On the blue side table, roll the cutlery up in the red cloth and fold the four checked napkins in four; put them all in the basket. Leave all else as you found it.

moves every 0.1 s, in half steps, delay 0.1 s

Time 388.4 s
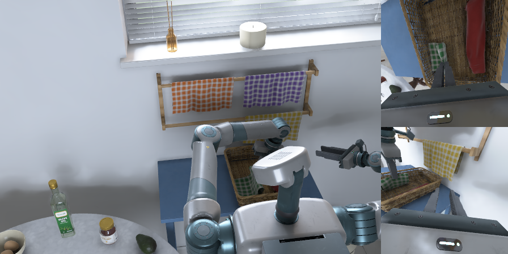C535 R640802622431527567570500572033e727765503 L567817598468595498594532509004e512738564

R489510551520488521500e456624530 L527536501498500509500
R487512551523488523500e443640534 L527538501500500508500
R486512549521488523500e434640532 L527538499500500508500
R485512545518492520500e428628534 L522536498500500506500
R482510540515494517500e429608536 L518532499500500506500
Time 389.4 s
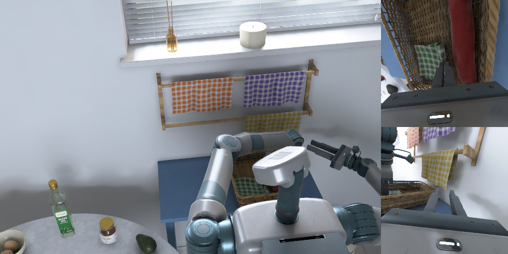C535 R633807640420493560560500580033e704809516 L576831599459591496591542509004e530749562

L499504498500500500500
R496498499501500502500 L499500496
R498496499
hold
hold
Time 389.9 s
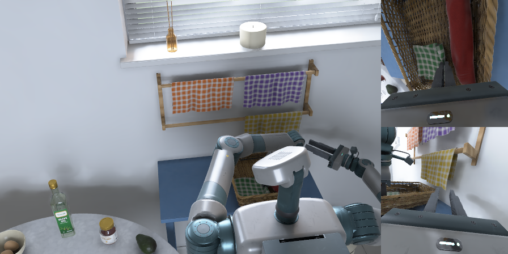C535 R632808642420491559560500580033e699813517 L577832599458591496590542509004e532750562

hold
hold
R497496497 L497498497
R495494497 L495498497
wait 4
L508498498
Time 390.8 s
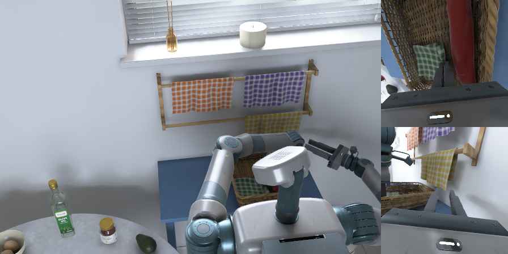C535 R632807642420491559560500580033e699813517 L577832599458591496590542509004e531750562

L516498500499500498500
L518498499
L512498499501500496508
L503496497501500496500
L497494497500500494505
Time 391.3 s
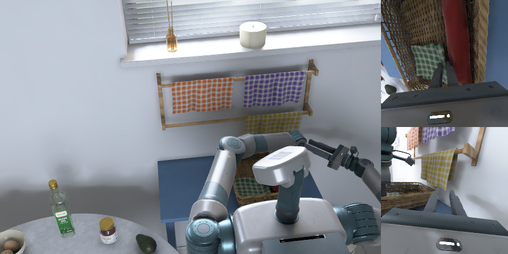C535 R632807642420491559560500580033e699813517 L579832599460591496591541509012e534751561

L495490497500500494500
L498486499502500491503
L502478499501500489500
L508470498503500487500
L510460497502500485500
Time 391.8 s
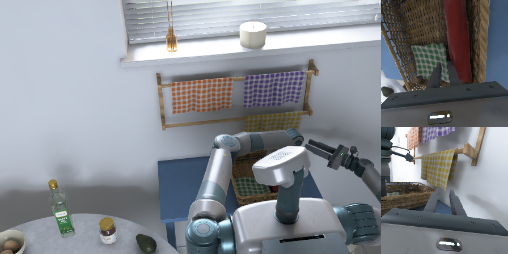C535 R632807642420491559560500580033e699813517 L579830599465594497593535509020e529749562

L506452498502500483504e464470504
L496442499501500479500e448464506
L487434499501500475500e429460507
L479432499505502474500
L473432499508506475505
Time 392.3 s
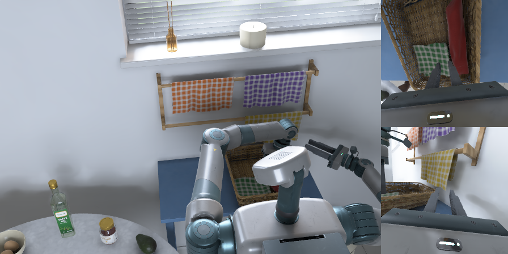C535 R632807642420491559560500580033e699813517 L579818599481598499598519509024e515740564

L465438499515514479500
L457440501520522482500
L446446500523526485500
L436448503525528485505
L428452501525528485500
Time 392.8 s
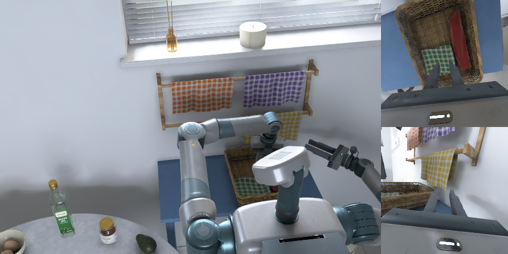C535 R632807642420491559560500580033e699813517 L570806600495599514600506496034e493733562

L424456504523526485500e378480471
L444470501516520491500
L469484500509510495500
hold
L499498498
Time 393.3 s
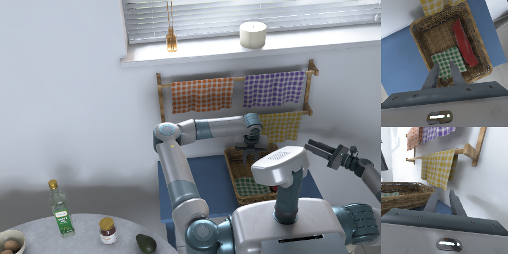C535 R632807642420491559560500580033e699813517 L560800601504597526599500484034e476730558

hold
hold
L487492499503506497500
L476488502507512496500
L462482506514522492500
